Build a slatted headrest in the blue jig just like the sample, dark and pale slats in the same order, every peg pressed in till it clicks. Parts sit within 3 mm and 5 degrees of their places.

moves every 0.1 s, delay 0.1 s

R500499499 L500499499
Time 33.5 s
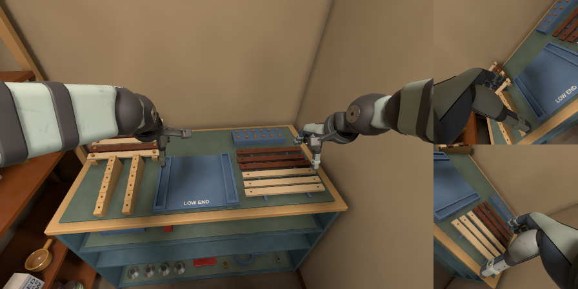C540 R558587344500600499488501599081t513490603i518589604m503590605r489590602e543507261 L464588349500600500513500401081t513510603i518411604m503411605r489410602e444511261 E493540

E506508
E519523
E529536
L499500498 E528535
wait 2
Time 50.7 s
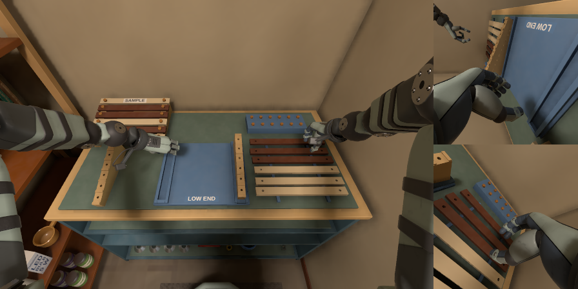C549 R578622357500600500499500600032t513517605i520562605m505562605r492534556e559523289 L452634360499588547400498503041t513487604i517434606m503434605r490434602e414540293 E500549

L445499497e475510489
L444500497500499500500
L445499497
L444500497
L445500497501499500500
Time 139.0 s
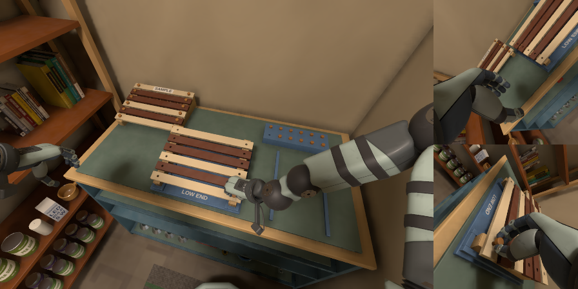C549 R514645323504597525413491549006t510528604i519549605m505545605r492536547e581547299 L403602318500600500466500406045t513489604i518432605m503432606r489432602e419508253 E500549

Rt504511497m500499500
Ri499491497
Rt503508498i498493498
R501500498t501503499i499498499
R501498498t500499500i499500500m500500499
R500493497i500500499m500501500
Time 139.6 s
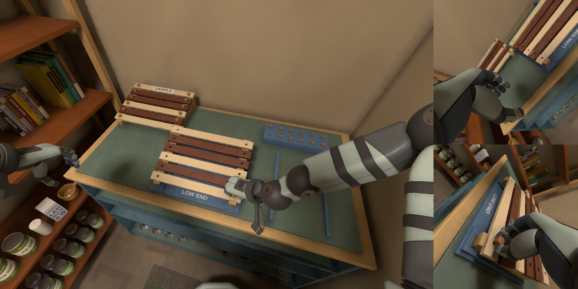C549 R514646324504597525414491549006t509529604i520549605m505544604r492536547e581548299 L403602318500600500466500406045t513489604i518432605m503432606r489432602e419508253 E500549

R498488497t500499500i500501500
R493488499t500499500m500502500e495493499
R489493503t500497500i500503500m500503500
R491500505t501496500i500504500m500508500r500499503
R495506505t502497500i500504500m500508501r500498505
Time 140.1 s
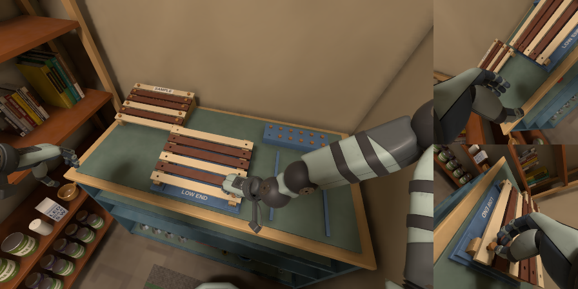C549 R511642324504597525413491549010t509526604i520551605m505546604r492536547e579544298 L403602318500600500466500406045t513489604i518432605m503432606r489432602e419508253 E500549

R499509503t504499500m500507501r500498505
R501511502t505501500r500499505
R501511502t506503500
R501510502t506504500m501501500
R501507501t507505500r500500501
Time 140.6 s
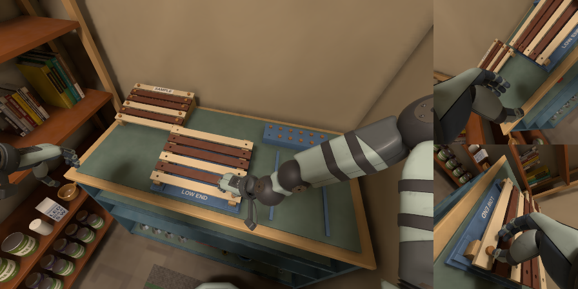C549 R510644326505597525413491549023t509520604i520555605m505555605r492533554e577546300 L403603318500600500466500406045t513489604i518432605m503432606r489432602e419508253 E500549

Rt507506500
Rt508507500
hold
R501506500t509506500i500502500m500502500
R501498499
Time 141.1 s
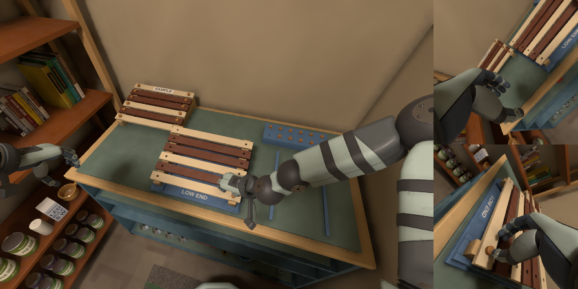C549 R510644326505597525413492549023t510519605i520555605m506556605r492533555e577546301 L403603318500600500466500406045t513489604i518432605m503432606r489432602e419508254 E500549

R502489499500501502500t509506499i500502500
R509479509499506503500t505504499
R520473520498511502500t497498500
R529477530498515502500t494496500
R532484536498517503500
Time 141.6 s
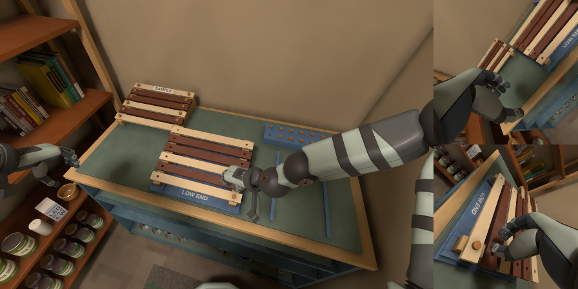C549 R514637330505597523418491556020t518525604i520557605m506558605r492533555e580540295 L403603318500600500466500406045t513489604i518432605m503432606r489432602e419507252 E500549

R533490540497518503500t497498500
R533493541497518502500
R532495540497518502500
R532496539497517503500e504508503
R533499539497517503500e503511505
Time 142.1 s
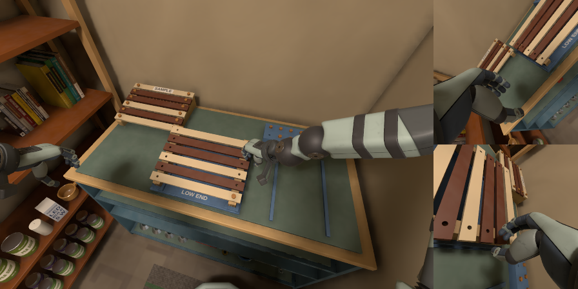C549 R531632350507599516440492580024t513521604i520558605m506558605r492533555e585539292 L403603318500600500466500406045t513489604i518432605m503432606r489432602e419508252 E500549

R533501539497517502500e498512508
R532504539497518502500
R532505539497518503500
R532507539497518503500
R533509539498518502500
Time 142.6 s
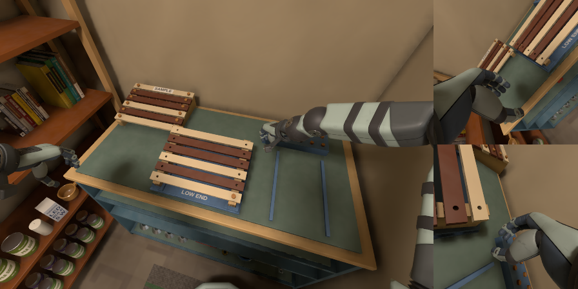C549 R547634371506600507469495595024t513521604i520558605m506558605r492533555e584545296 L403603318500600500466500406045t513489604i518432605m503432606r489432602e419507252 E500549

R532512539498517502500
R532515538497517502500
R530518536497516502500
R528520533498515502500
R520522522499511501500
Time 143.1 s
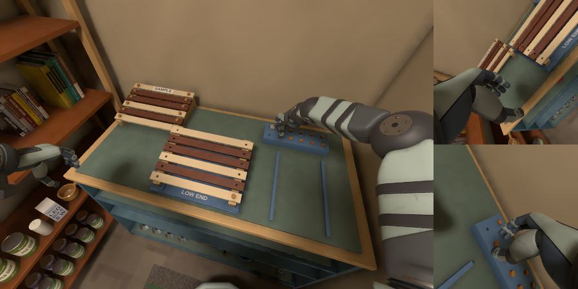C549 R564641391503600499500501600024t513521604i520558605m506558605r492533555e575560305 L403602318500600500466500406045t513489604i518432605m503432606r489432602e419507252 E500549

R511523512500506501500
R504522504501502500500
R502519499
R500511498
hold
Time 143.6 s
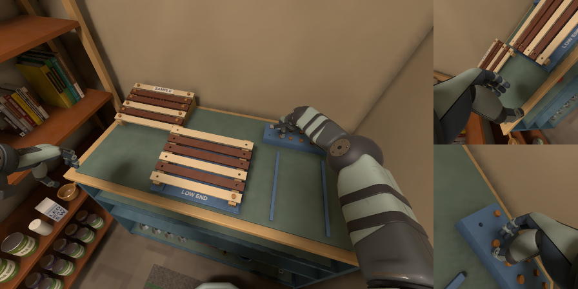C549 R570653398501600498510502599024t513521604i520558605m506558605r492533555e566577308 L403603317500600500466500406045t513489604i518432605m503432606r489432602e419507252 E500549

hold
R501500498
hold
hold
hold
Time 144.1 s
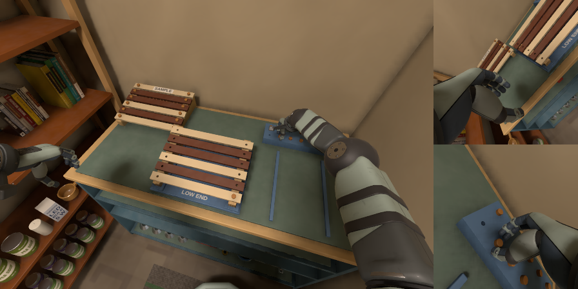C549 R570654398502600498510502599024t513521604i520558605m506558605r492533555e566578308 L403603317500600500466500406045t513489604i518432605m503432606r489432602e419507252 E500549

hold
R501498497
hold
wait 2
R500501497t500503500i500497500m500497500
R501502497t500505500i500495500m500495500
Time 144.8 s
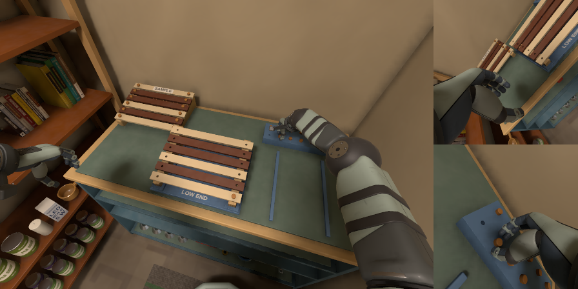C549 R570654398502600498510501599024t513521604i520558605m506558605r492533555e566578308 L403603317500600500466500406045t513489604i518432605m503432606r489432602e419507252 E500549

R501501497
Rt500504500i500495500m500495500
Rt500504500i500495500m500495500
Rt500504500i500495500m500495500
Rt500504500i500494500m500495500
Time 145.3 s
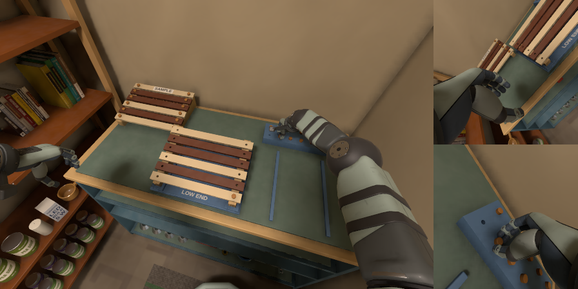C549 R570654398502600499511501599012t513527604i520552606m506551605r492533555e567578308 L403603318500600500466500406045t513489604i518432605m503432606r489432602e419507252 E500549

Rt500499500i500493500m500499500
Rt500505499i499497499m499498499
Rt501511497i499496498m499496498r500501498
Rt502515495i498495497m499494497r500500497
hold
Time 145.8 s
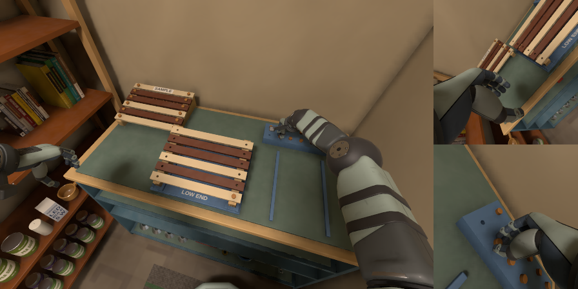C549 R570654398502600499511501599008t512528605i520549606m505548605r492534555e567578308 L403603318500600500466500406045t513489604i518432605m503432606r489432602e419507252 E500549

R500497497i498492497m500493497r500500498
R501492497t501512496i498491497r500500498
R501484498r500500498
R500477498
R500471498r500500498
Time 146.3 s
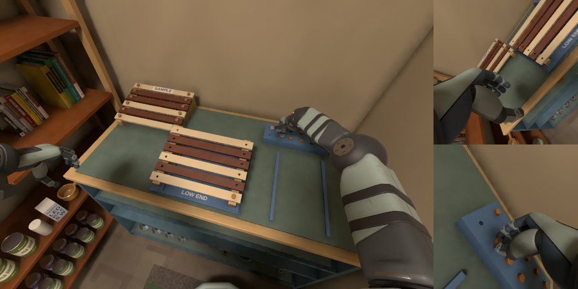C549 R570651397502600498510502599007t513529604i520550606m505547605r492534551e568574308 L403603317500600500466500406045t513489604i518432605m503432606r489432602e419507252 E500549

R498468497500499500500
R488468492500497500500
R476469487501494499500m500494497r500501498
R465473481501491499500
R457476478502488498500
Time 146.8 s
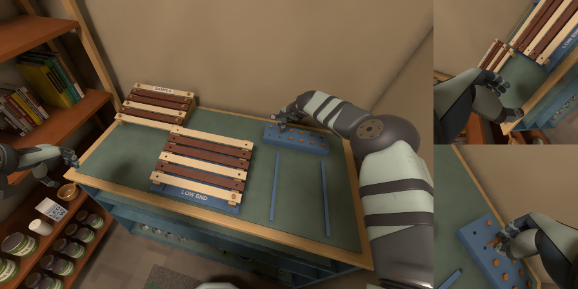C549 R565636395502600499506501600006t513529604i520550606m505547605r492534548e571560306 L403603317500600500466500406045t513489604i518432605m503432606r489432602e419507252 E500549

R454480476502488498500
R453483476501488498500t500513496r500501500
R453485476501487498500
R452486476501487498500
R452488476502487499500
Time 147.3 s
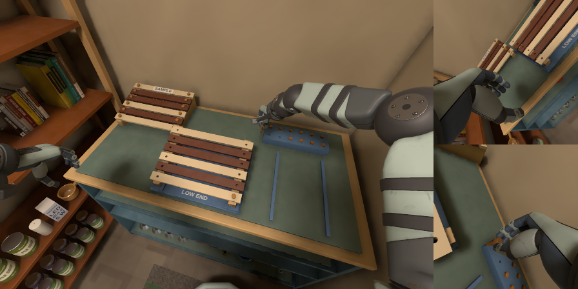C549 R541626384506600503484498599007t512529604i520549606m505547605r492535547e569545301 L403603318500600500466500406045t513489604i518432605m503432606r489432602e419507252 E500549

R452490475502487499500
R452493475502487498500
R451494475501487498500
R451497475501487498500
R451499475502487498500
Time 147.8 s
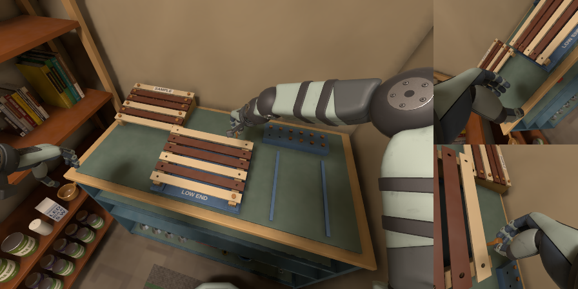C549 R516622372508599508461496592007t512529604i520549606m505547605r492536547e560537299 L403603318500600500466500406045t513489604i518432605m503432606r489432602e419507252 E500549

R451501475502487499500
R452502474502487499500
R452504474502487498500
R452505474502487498500
R451506475502487498500e471507500
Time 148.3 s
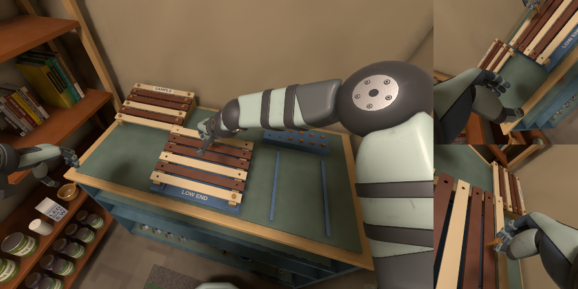C549 R490622359509599513441494580007t512529604i520549606m505547605r492536547e547535298 L403603318500600500466500406045t513489604i518432605m503432606r489432602e419507252 E500549

R452506475502487498500
R453508475502487498500
R453510475502487499500
R454511475502488499500e474521502
R454512476502488499500e479529506
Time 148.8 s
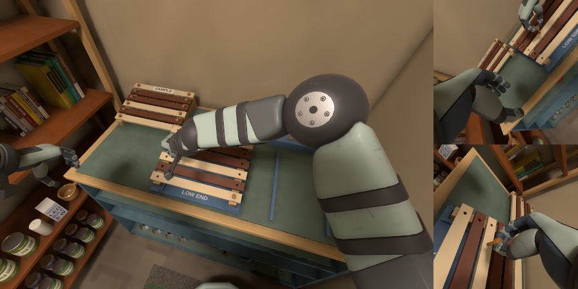C549 R465627347509598519423495564007t512529604i520549606m505547605r492536547e531539297 L404603318500600500466500406045t513489604i518432605m503432606r489432602e420507252 E500549

R463515481501490498500e482533508
R472517487501492499500e486531507
R485518495501495500500e493529508
R496518499e499526508
R502512501e501516505
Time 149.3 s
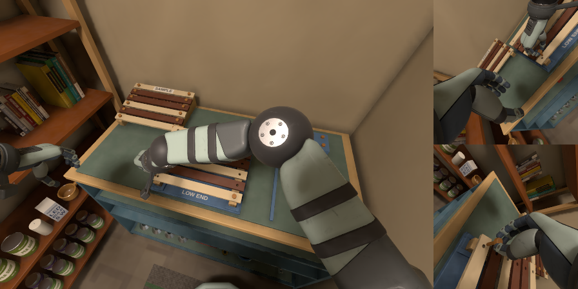C549 R447635339508597522414496550007t512529604i520549606m505547605r492536547e523554300 L404603318500600500466500406045t513489604i518432605m503432606r489432602e420507252 E500549

Re500507502
hold
hold
R501499499
hold
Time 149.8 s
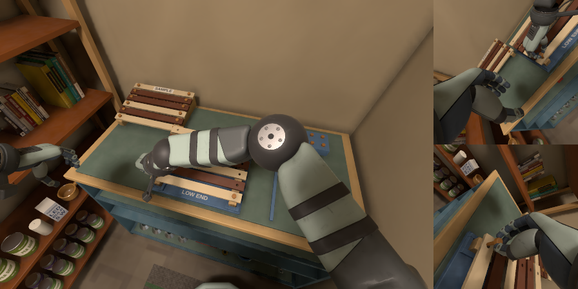C549 R447638340508597523413495550007t512529604i520549606m505547605r492536547e524557302 L404603318500600500466500406045t513489604i518432605m503432606r489432602e420507252 E500549

R502499500
R502499501
hold
Rt502513495r500501499
hold
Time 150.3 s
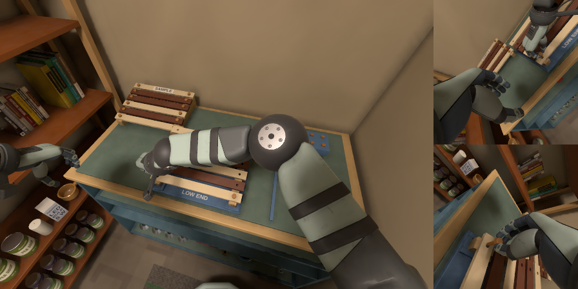C549 R447638340508597523413495550007t512529604i520549606m505547605r492536547e524557302 L404603318500600500466500406045t513489604i518432605m503432606r489432602e420507252 E500549

hold
R502501499504500499500
R502502500507500498500e496505500
R501503501
R500503502502500500500e500509502
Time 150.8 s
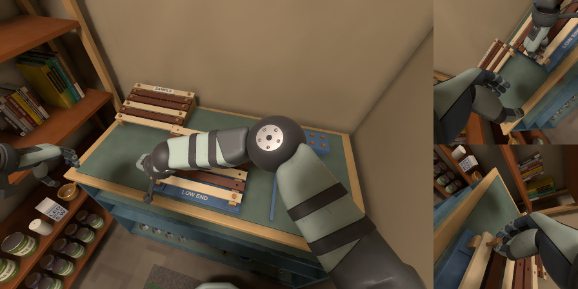C549 R447639341509596528413494549007t513529604i520549606m505547605r492537546e523558302 L404603318500600500466500406045t513489604i518432605m503432606r489432602e420508252 E500549

R501503501e500508502
R502501500e500507502
Re499504501
R501500499
hold
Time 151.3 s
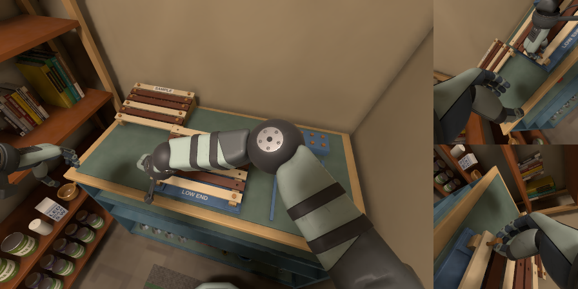C549 R447640342509595529413493549007t513529604i520549606m505547605r492537546e524561302 L404602318500600500466500406045t513489604i518432605m503432606r489432602e420507252 E500549

hold
R501501499
R502504499
R502505500
R502505500
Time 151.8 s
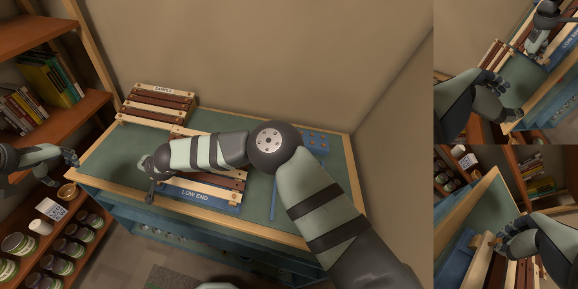C549 R447642342509595529413493549007t513529604i520549606m505547605r492537546e524561303 L404602318500600500466500406045t513489604i518432605m503432606r489432602e420507252 E500549

R502506501
R502507501
R503509501
R503510501e500511502
Re500509502
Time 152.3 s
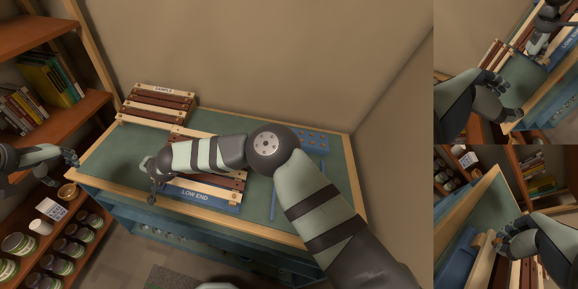C549 R447645343509595529413493549007t513529604i520549606m505547605r492537546e523564303 L404602318500600500466500406045t513489604i518432605m503432606r489432602e420507252 E500549

hold
hold
hold
R502501499t501510497i499494498m500496499
R501496498t500503499i500498499m500499499
R500491497t500499500i499500500m500500499
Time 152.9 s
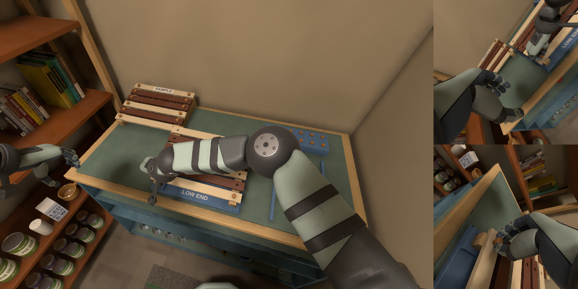C549 R448645343509595529413493549007t513529604i520549606m505547605r492537546e524565304 L404603318500600500466500406045t513489604i518432605m503432606r489432602e419508253 E500549

R498487497i499500500
R494487499t500499500i500501500m500501500
R490493503t500496500i500504500m500506501r500499503
R491500505t500494500i500506500m500508501r500499504e490510497
R495506504t500496500r500499504e495515500
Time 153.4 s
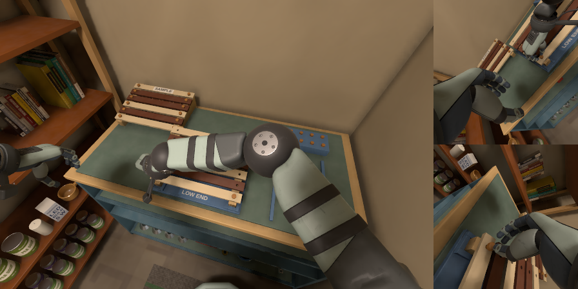C549 R445641343509595529413493549011t513527604i520551606m505549605r492536547e521563302 L404603318500600500466500406045t513489604i518432605m503432606r489432602e420507252 E500549

R500508503r500499505e499515502
R503508502r500499504e501512502
R504510502r500499504
R503511503t500499501
R502509502
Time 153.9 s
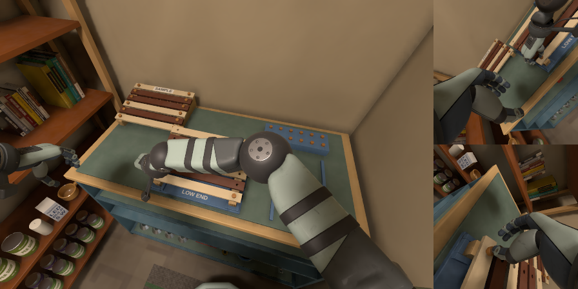C549 R443644345509595529413493549019t513524604i520556606m505556605r492534554e521568303 L404602318500600501466500406045t513489604i518432605m503432606r489432602e420507253 E500549

hold
hold
R503496499500501500500t500497501i500502500m500502500
R506486499t500496501
R518477503500504501500
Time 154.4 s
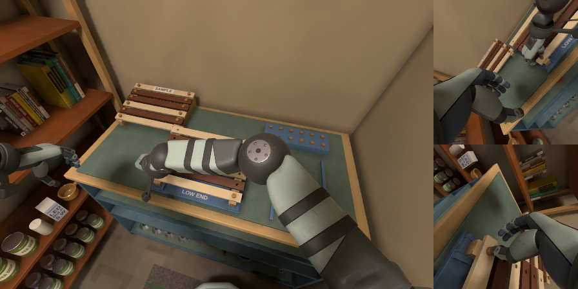C549 R444644345510595528413494550020t512523604i520556606m505556605r492534555e521568303 L404602318500600500466500406045t513489604i518432605m503432606r489432602e420508253 E500549

R534475507499508502500t500499500
R546479513498511503500e537485511
R550485516498512502500e538492510
R551490519498512502500e538493507
R551491519498512502500e538493505
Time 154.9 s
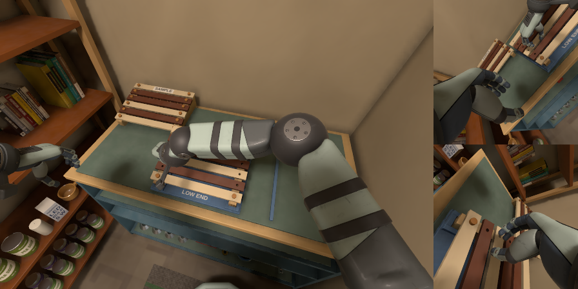C549 R461634350510596525422492562025t512521605i520558606m505557605r492534555e536560307 L404602318500600500466500406045t513489604i518432605m503432606r489432602e420507252 E500549

R551492519498512502500
R552492518498512503500
R553494518497512503500
R552494519497512502500
R552495519498512502500e532501497
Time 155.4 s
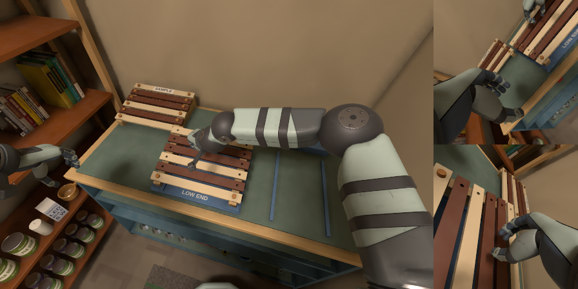C549 R487631360510598519437492578025t512521605i520558606m505558605r492534555e556557308 L404603318500600500466500406045t513489604i518432605m503432606r489432602e419508252 E500549

R552496519498512502500e532504496
R553498519498512502500
R553498519498512503500
R553499518498513503500
R552500518498512502500
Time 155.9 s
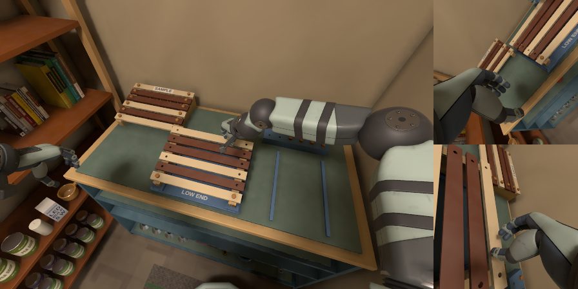C549 R514629370510599512456493590025t512521605i520558606m505558605r492534555e573557305 L403603318500600500466500406045t513489604i518432605m503432606r489432602e419507252 E500549

R552502519498512502500
R552504519498512502500
R552506518498512503500e515510496
R552508518498512503500e512513498
R551511518498512502500e508515499
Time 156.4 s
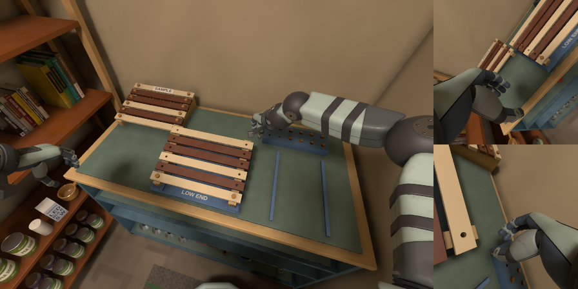C549 R541631380507600506477495597025t512521605i520558606m505558605r492534555e583559302 L403603318500600500466500406045t513489604i518432605m503432606r489432602e419507252 E500549

R551513518498512502500
R550515517498512502500
R550517517498512502500
R546518516498511502500
R543520514498510502500
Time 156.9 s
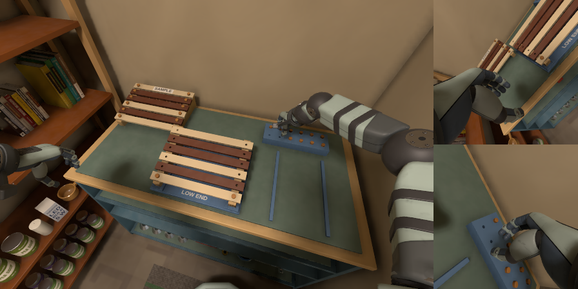C549 R567638390504600501499499600025t512521605i520558606m505558605r492534555e584567302 L403603318500600500466500406045t513489604i518432605m503432606r489432602e419507252 E500549

R530522510499507501500
R517524505500504501500
R506523501
R502520499
R500512498
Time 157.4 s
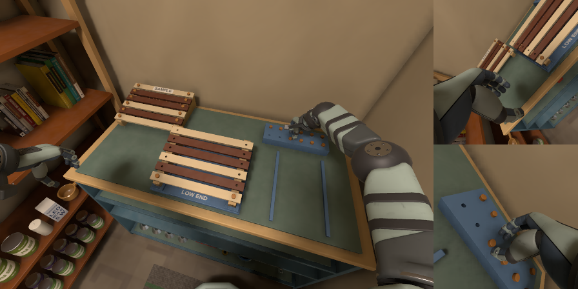C549 R580650395501600498510502599025t512521605i520558606m505558605r492534555e578578305 L403603317500600500466500406045t513489604i518432605m503432606r489432602e419507252 E500549

hold
hold
hold
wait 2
R499499497
hold
